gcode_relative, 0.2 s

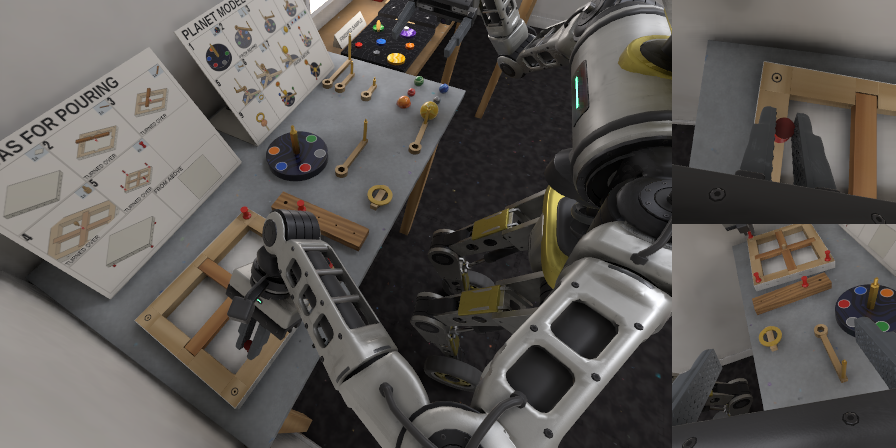R 362 -191 263, 26 85 -46, 95 -30 -1, 110. L 457 438 87, 18 62 -77, 96 -28 0, 15. Base. Camera 279 489 604, 22 -50 -84, -93 -36 -2

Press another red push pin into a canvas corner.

T2 G91 G1 X-0.7 Y29.0 Z-8.5 A-0.1 B0.1 C4.8 S0.0
